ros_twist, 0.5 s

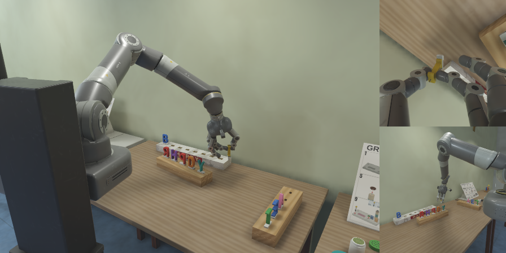R 678 -239 150, 32 -13 -94, -37 89 -25, 6, tips 0 -33 176, 30 39 178, 0 -4 170, -30 38 178. Camera -528 -602 680, 86 39 -32, 41 -91 -2

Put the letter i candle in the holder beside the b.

twist: {linear: {x: 0.099, y: 0.250, z: 0.000}, angular: {x: 0.01, y: 0.01, z: 0.70}}
gripper: {position: 0.000}
thumb: {thumb_x: 0.000, thumb_y: 0.000, thumb_z: 0.000}
index: {index_x: 0.000, index_y: 0.000, index_z: 0.000}
middle: {middle_x: 0.000, middle_y: 0.000, middle_z: 0.000}
ring: {ring_x: 0.000, ring_y: 0.000, ring_z: 0.000}
